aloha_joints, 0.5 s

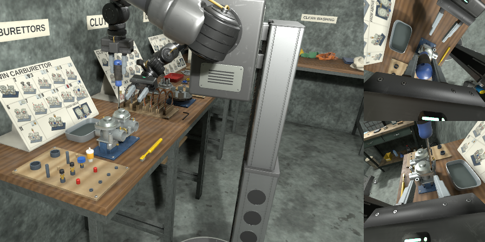R joints 62 59 -98 120 -12 8 -126, 418 -130 1008, 13 90 -42, 99 -15 0, 48. L joints 112 -7 -104 94 -69 20 107, 455 -63 1134, 0 -5 -100, -100 -8 0, 33. Torso joints 852. Base. Camera -19 987 1428, 18 -90 -40, -97 -23 6
[1.953, -0.121, -1.808, 1.634, -1.208, 0.348, 1.868, 0.30, 1.074, 1.022, -1.710, 2.086, -0.207, 0.138, -2.204, 0.43, 0.852, 0.000, 0.000, 0.000]

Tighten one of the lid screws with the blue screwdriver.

[1.947, -0.128, -1.814, 1.628, -1.210, 0.347, 1.865, 0.00, 1.074, 1.021, -1.710, 2.084, -0.208, 0.139, -2.203, 0.43, 0.852, 0.000, 0.000, 0.000]
